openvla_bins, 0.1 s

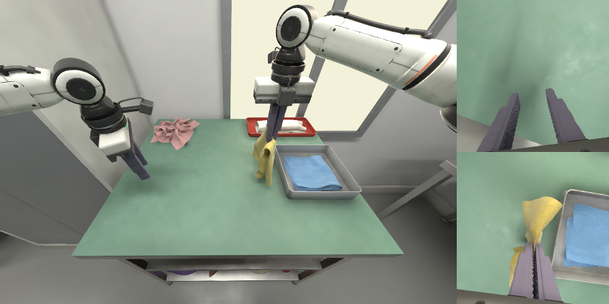R 130 -45 462, 1 73 68, 100 0 0, 3. L -255 50 455, 0 66 75, 45 67 -59, 42. Base. Head 0 43. Camera 455, 0 -73 -68

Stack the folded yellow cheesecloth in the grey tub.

131 129 129 126 127 129 10 128 128 128 128 128 128 84 128 128 128 128 128
